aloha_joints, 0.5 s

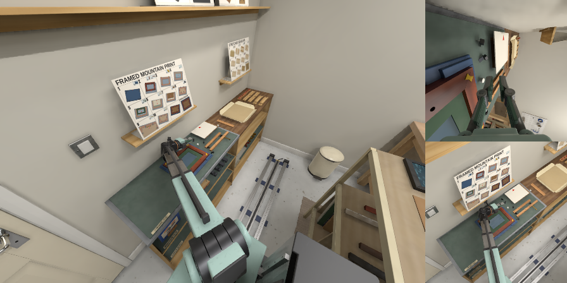R joints 28 76 103 103 -74 -60 5, 618 -513 85, -1 -93 -36, 0 -36 93, 13. Torso joints 664. Base. Head -56 42. Camera 1 100 841, 41 -62 -67, -83 -55 0
[0.486, 1.318, 0.103, 0.103, -1.284, -1.039, 0.083, 0.14, 0.664, 0.000, 0.000, 0.000, -0.985, 0.734]

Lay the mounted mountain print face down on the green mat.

[0.609, 1.314, 0.124, 0.124, -1.324, -0.916, 0.063, 0.14, 0.664, 0.000, 0.000, 0.000, -0.985, 0.735]
